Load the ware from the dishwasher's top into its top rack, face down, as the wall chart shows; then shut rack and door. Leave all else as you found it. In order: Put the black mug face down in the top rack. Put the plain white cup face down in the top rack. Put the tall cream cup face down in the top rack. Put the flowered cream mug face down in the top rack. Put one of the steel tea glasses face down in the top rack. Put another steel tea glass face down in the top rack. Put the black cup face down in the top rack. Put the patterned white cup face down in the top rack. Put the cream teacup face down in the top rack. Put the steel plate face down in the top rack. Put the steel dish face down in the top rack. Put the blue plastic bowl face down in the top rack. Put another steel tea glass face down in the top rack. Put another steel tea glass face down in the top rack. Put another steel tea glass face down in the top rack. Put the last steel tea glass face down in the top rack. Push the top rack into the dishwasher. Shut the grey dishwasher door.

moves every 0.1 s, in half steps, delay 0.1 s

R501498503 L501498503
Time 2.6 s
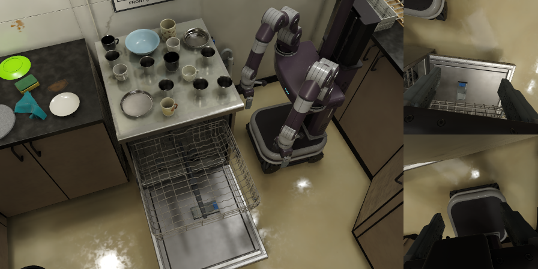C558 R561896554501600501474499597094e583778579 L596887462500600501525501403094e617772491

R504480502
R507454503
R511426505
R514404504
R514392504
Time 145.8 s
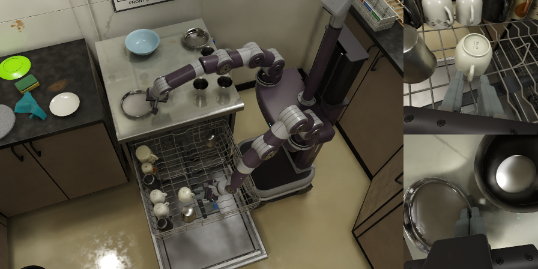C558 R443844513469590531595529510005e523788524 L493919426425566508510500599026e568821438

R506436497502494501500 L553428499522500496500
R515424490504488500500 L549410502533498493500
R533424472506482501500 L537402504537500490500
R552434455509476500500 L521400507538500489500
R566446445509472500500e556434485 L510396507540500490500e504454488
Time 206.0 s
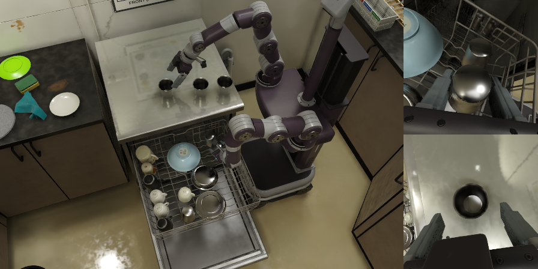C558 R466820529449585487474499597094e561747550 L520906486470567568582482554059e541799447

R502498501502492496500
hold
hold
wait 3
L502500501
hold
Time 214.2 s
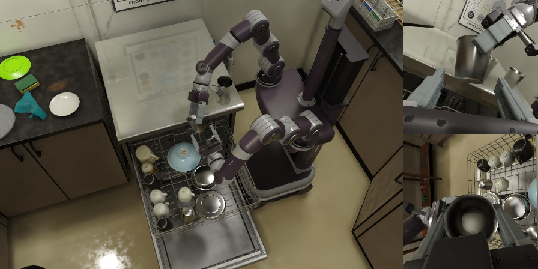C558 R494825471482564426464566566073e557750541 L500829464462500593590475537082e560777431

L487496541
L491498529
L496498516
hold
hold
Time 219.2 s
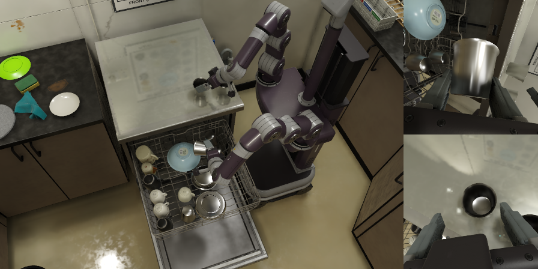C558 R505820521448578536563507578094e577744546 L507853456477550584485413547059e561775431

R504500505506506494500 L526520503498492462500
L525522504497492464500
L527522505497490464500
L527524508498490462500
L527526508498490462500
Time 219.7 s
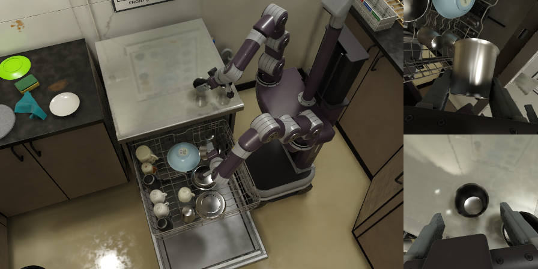C558 R506821522454579542567499574094e575745543 L514860456489557582452425546059e560776432

L527528510497490464500
L528528511497490464500
L528530511495490463500
L526532512495490463500
L526536512497490464500
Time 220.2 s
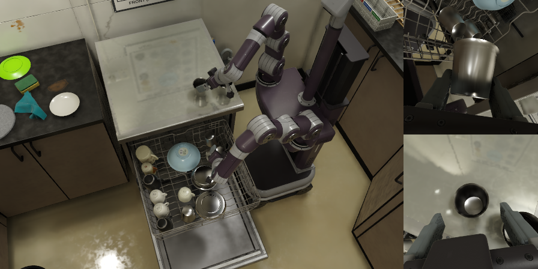C558 R506821522454579542567500574094e575745543 L521868459502560580425448541059e557779432

L525540513497488464500
L523542512495488463500
L521546511495488463500
L518552512494488465500
L517558511494488465500
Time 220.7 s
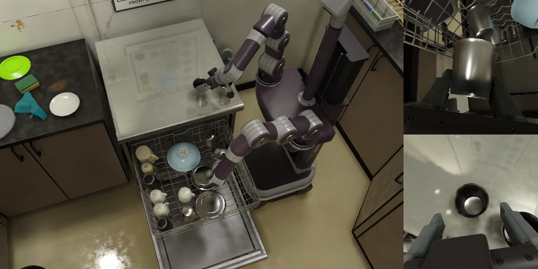C558 R506821522454579542567500574094e575745543 L527879462514559579408478533059e551787432

L513564509494488465500
L510572507493488467500
L504576505494490469500
L501568503496492478500
L499552502498494487500
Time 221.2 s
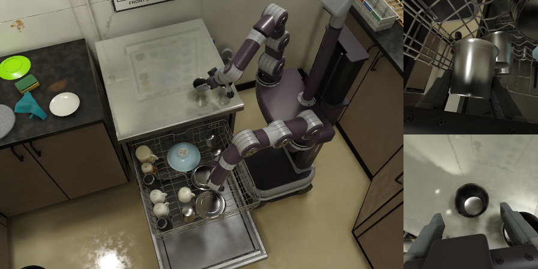C558 R506821522454579542567500574094e575745543 L530898464525556579403510523059e544805431

L499526502
hold
hold
hold
hold
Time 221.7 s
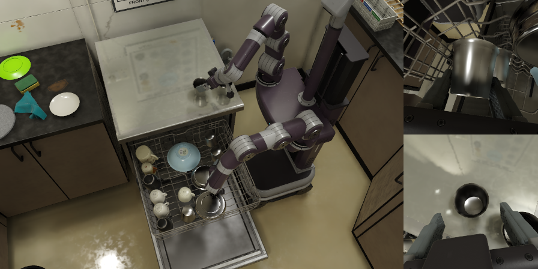C558 R506821522454579542567500574094e575745543 L529905464526556579403516521059e543812431

R493516510 L499512497501500498500
R482534520 L498526495
R476544523 L498532495503500499500
R477542522 L499530497
R482536520497500501500 L500526500
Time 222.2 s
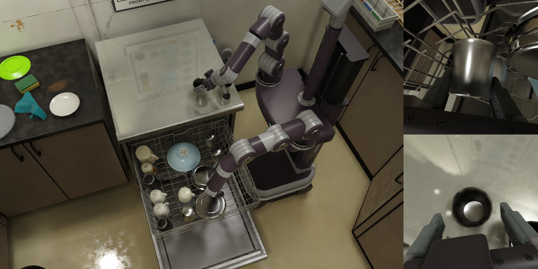C558 R502828526455579542567499574094e572746542 L529910463527554580404517521059e543818430

R486528517 L499520502
R488522514 L499516502
R490518510 L500514500
R496510507 L500508500
hold
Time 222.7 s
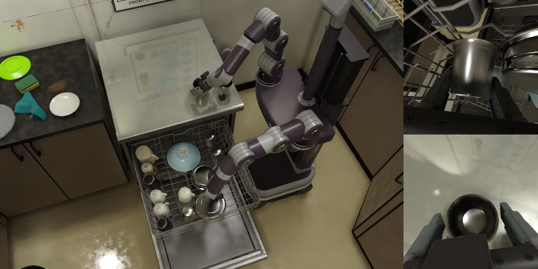C558 R498835529455579541567500574094e568747540 L528915463526554580404516521059e543824430

R502498501
R500498500500500500460
R500498500500500500460 L504502500499500497500
R502498501500500500460
R502498501500500500490
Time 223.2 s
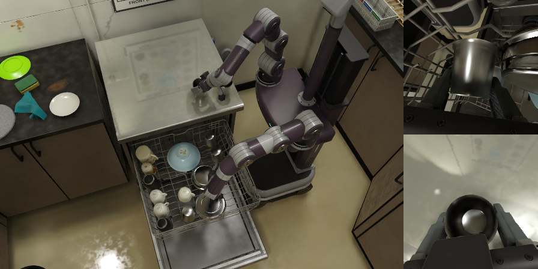C558 R498835529454579541567500574073e567747540 L528915463526554580403516521059e543825430

R502498501500500500490 L504502502496500498517
R502498501500500500490
hold
hold
hold
hold
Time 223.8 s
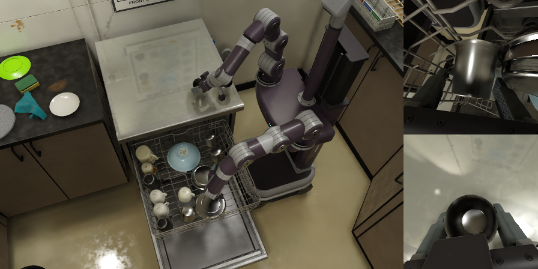C558 R498835529455579541567500574073e567747540 L528916463527555580404517521076e543824430

R502496501 L499496497
R502480501 L495486484
R501458498499498502500 L490474465
R501444494491498504500 L484462450
R501440485485498508500 L477452442504498502506
R501450469476498510500 L464438437511492506500
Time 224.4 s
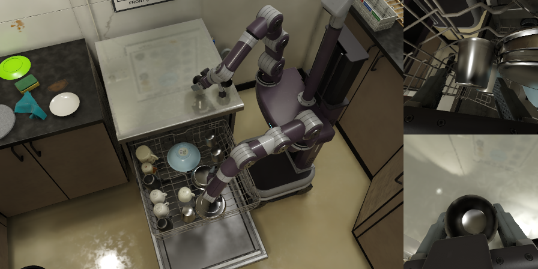C558 R498828529453580538566503575073e571746543 L526911456526554580404517521076e544823427

R502468451470496513500 L450426441519488508500
R502484437467494514500 L440414451523486512500
R503496431467494514500 L438408464526486514500
R505504428467496514500 L441402479525486516500
R505508423465494515500 L445396488524488518500
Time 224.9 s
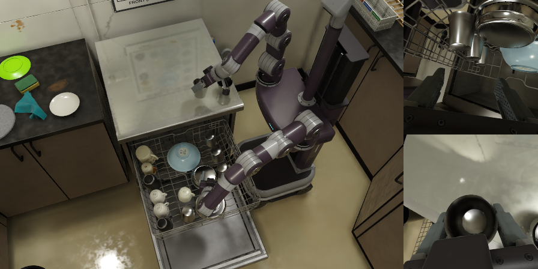C558 R498821515443581516562529573073e578744548 L513891442514543589401506513082e549824420

R505512423465494515500 L450390496524490520500
R505514423466494516500 L457386504523490521500
R505516423467494514500 L466382513522492523500
R505516423465494515500 L476380519521494525500
R506516426465494515500 L487382527520498527500
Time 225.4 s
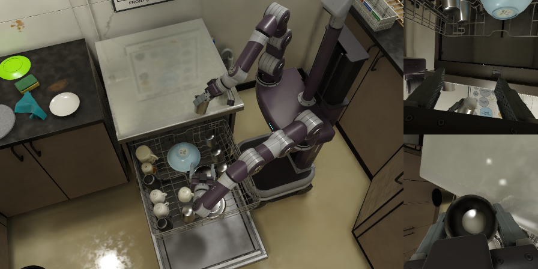C558 R500824494433573490553558562073e577745545 L500862441499526597401486503082e550815419

R508514431466494513500e493522480 L497386535517500527500
R506512442467492514500e492522482 L505392546515502531500
R506510451470494513500 L512404554512504532500
R506506467474494511500 L511434556508504527500
R504500484482496508500e500514500 L508462548506504519500
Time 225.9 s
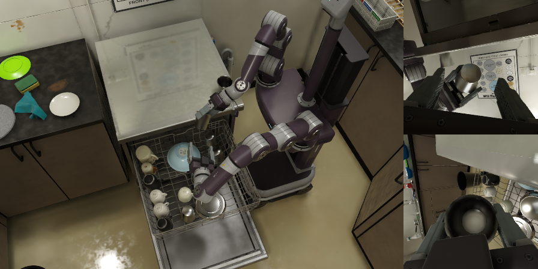C558 R501828477425558467542579544073e575751540 L499834450494512599408460500082e553793424

R503498495491498504500e498504499 L506484531503502511500
R501500498
hold
hold
L501500528502502501500
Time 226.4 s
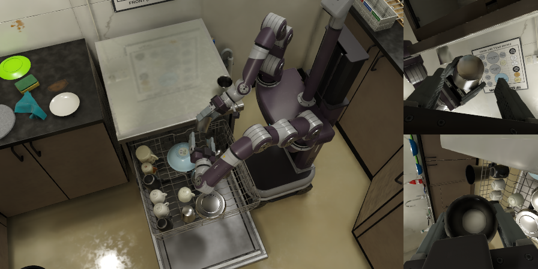C558 R501828474424552461539584538073e575753540 L500829457495509599413451500082e554788428

L501502553
L502502560502502501500
L503502554
L502502542501502498500
L502500530
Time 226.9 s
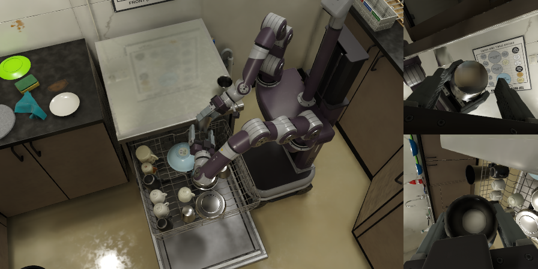C558 R501828474424552461539584537073e575753540 L500830468496507600413451500082e552785433

hold
L502498505
hold
L502498501500500500460
L502498501500500500460
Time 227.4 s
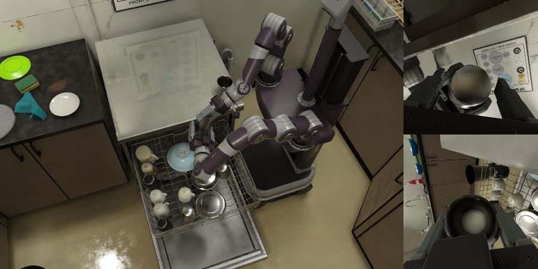C558 R501828474424552461539584538073e575753540 L500830472497507600412452500082e551784436

L502500501500500500460
L502498501499500502490
L502498501499500502490
L502498501500500500490
hold
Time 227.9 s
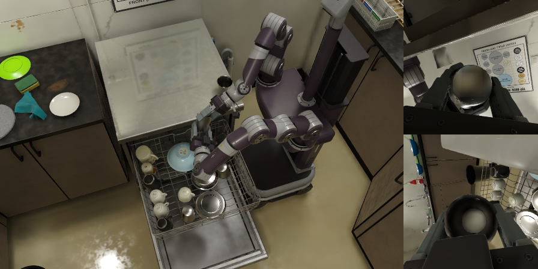C558 R501828474424552461539584537073e575753540 L500830472497507600413451501060e551784435

hold
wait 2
R502498501498500499521
hold
L501498503
hold
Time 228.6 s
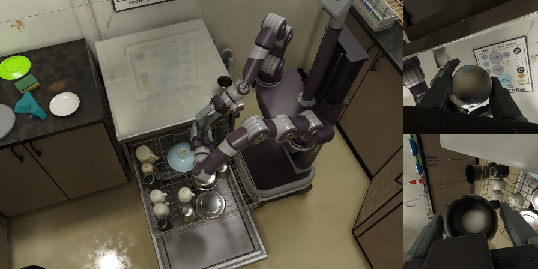C558 R501828474424552461539584537094e575753540 L500830472497507600412452501060e551784435

hold
hold
R511492508
R528480515
R544470524503500499500e526470528 Le499502502
R555464532509504496500e529460534 Le502502501
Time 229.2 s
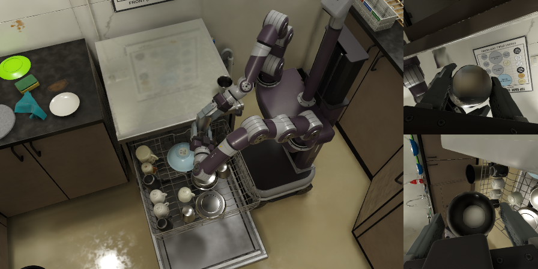C558 R505826476424552461539584537094e578752543 L500830472497507600412452501060e551784436

R554468538515510492500 L493504496
R545482543523514487500 L477516488
R540492549529518484500 L463526480498500508500
R534498550533518481500 L460532478492498519500
R533500552533520481500 L467536477486498526500
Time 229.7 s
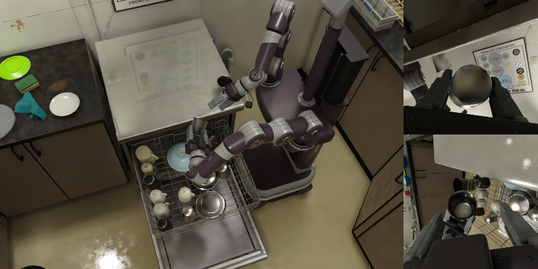C558 R517820488426564479551573547094e584744551 L495834469497509600414448502060e549791434

R532502554531520480500 L474536477483500532500
R530504555530518482500 L482536479483500536500
R527504555530518482500 L489538478483500536500
R525504555530520482500 L498536478482502533500
R526504553533520481500 L505536478482504533500
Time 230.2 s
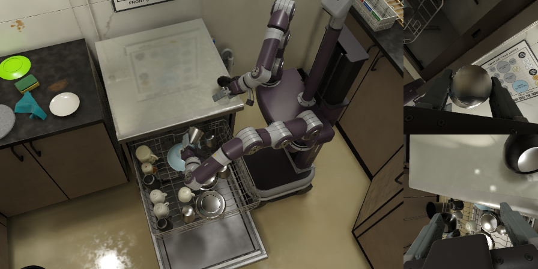C558 R524820502437577510568549554094e585743552 L489845462493522597433426512060e547798432

R524504552533520481500 L509534480483504536500
R522504551532518483500 L513534480483506536500
R521504550529518484500 L519532481484508534500
R522504548530520482500 L524532481484508534500
R520502543530520482500 L528532481484510534500
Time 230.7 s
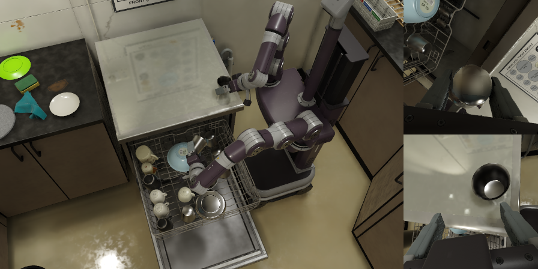C558 R529822515453578542583523551094e582744547 L492854456488534593461412528060e549797429

R517500536532518483500 L530530482484512534500
R513500530526516487500 L533530481485512533500
R510500519519512490500 L536532483485514533500
R506498510513508493500 L540532485485516533500
L541530483485516533500
